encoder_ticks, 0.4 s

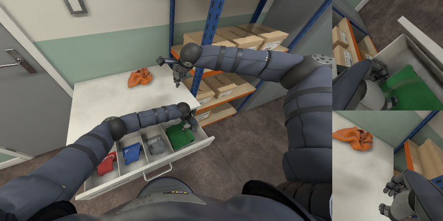R joints 97 35 -94 101 -119 75 -109, 598 -105 982, 0 0 -100, 100 1 0, 24, tips 15 27 124, 21 66 125, 4 67 125, -13 67 121, -28 68 110. L joints 58 -5 -86 69 57 -63 2, 449 -167 723, -8 25 -97, -29 92 26, 37, tips 15 -21 124, 21 -73 126, 4 -72 125, -13 -72 122, -27 -75 109. Torso joints 651. Base. Head -5 52. Camera 125 -7 1355, 61 -5 -79, -9 -100 0
3147,2444,979,3200,691,2897,807,24,15,27,124,21,66,125,4,67,125,-13,67,121,-28,68,110,2706,1991,1071,2828,2698,1335,2067,37,15,-21,124,21,-73,126,4,-72,125,-13,-72,122,-27,-75,109,651,0,0,2048,1991,2639

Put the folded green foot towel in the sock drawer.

3147,2443,979,3200,691,2897,807,24,15,27,124,21,66,125,4,66,125,-13,67,121,-28,68,109,2710,1992,1074,2835,2699,1328,2071,36,15,-21,124,21,-72,126,4,-73,125,-13,-72,122,-27,-75,109,651,0,0,2048,1992,2639
